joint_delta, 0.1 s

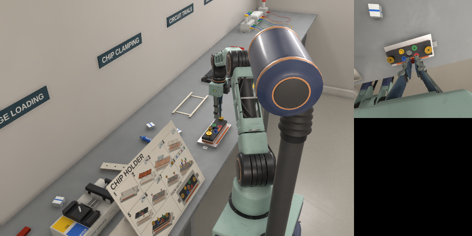R joints 58 46 3 71 -3 64 -55, 367 -504 122, -1 1 -100, 1 -100 -1, 11. Torso joints 389. Base. Camera -165 788 1011, 43 -72 -55, -87 -49 -4

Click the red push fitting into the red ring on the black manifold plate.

R510526498494500480489489 B500500500
